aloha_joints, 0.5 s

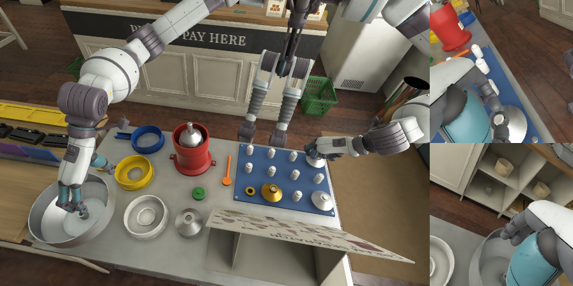R joints 69 44 -39 81 -135 65 -160, 874 -382 157, 0 0 -100, 100 3 0, 107, tips 21 -6 153, 30 121 154, 6 121 155. L joints 23 66 -29 123 88 -60 -46, 393 245 37, -17 -3 -99, -17 99 0, 12, tips 24 -35 133, 26 -80 135, 9 -55 80. Torso joints 486. Camera 1017 26 712, -60 -22 -77, -37 93 3
[0.402, 1.154, -0.514, 2.153, 1.536, -1.047, -0.806, 0.10, 0.024, -0.035, 0.133, 0.026, -0.080, 0.135, 0.009, -0.055, 0.080, 1.203, 0.771, -0.685, 1.413, -2.348, 1.141, -2.794, 0.90, 0.021, -0.006, 0.153, 0.030, 0.121, 0.154, 0.006, 0.121, 0.155, 0.486]

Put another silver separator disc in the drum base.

[0.472, 1.159, -0.495, 2.224, 1.550, -1.106, -0.702, 0.00, 0.025, -0.039, 0.131, 0.027, -0.074, 0.133, 0.009, -0.056, 0.079, 1.203, 0.770, -0.685, 1.411, -2.348, 1.140, -2.795, 0.90, 0.021, -0.006, 0.153, 0.030, 0.121, 0.154, 0.006, 0.121, 0.155, 0.486]
